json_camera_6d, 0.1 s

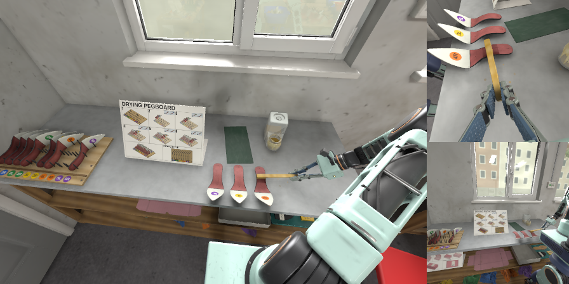R 376 158 810, -68 40 61, 5 -80 59, 13. Base. Head 6 49. Camera 762, 0 -66 -75
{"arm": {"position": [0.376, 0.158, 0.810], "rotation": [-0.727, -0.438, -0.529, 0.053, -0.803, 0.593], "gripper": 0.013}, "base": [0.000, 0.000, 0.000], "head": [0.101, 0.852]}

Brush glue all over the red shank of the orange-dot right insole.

{"arm": {"position": [0.357, 0.159, 0.813], "rotation": [-0.727, -0.438, -0.529, 0.053, -0.803, 0.593], "gripper": 0.009}, "base": [0.000, 0.000, 0.000], "head": [0.098, 0.850]}
